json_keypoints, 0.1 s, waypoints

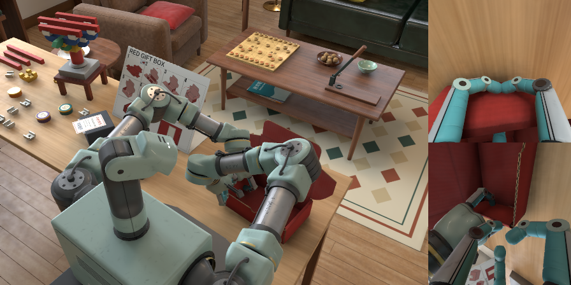R 475 90 831, 60 1 -80, -67 56 -49, 11, tips 0 -2 146, 16 10 108, -16 10 109. L 552 91 755, 15 -2 -99, 88 47 12, 6, tips 0 10 128, 6 -1 128, -14 -9 132. Base. Camera -249 -412 1806, 59 46 -67, 62 -79 0
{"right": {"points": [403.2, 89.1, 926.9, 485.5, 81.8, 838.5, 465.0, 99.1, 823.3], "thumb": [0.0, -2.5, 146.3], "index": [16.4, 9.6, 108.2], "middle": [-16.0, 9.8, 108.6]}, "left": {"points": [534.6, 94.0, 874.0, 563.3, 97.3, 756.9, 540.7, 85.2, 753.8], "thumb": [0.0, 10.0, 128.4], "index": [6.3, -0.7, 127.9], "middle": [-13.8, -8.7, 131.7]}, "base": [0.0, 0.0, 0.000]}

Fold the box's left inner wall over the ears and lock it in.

{"right": {"points": [406.2, 87.6, 911.5, 486.7, 81.4, 821.5, 466.0, 98.0, 806.9], "thumb": [0.0, -0.3, 147.1], "index": [16.4, 9.7, 108.4], "middle": [-16.1, 9.9, 108.5]}, "left": {"points": [533.9, 93.9, 872.0, 559.5, 95.7, 754.4, 542.0, 86.2, 752.1], "thumb": [0.0, 0.1, 121.5], "index": [-8.6, 4.2, 114.9], "middle": [6.2, 3.3, 113.5]}, "base": [0.0, 0.1, 0.000]}
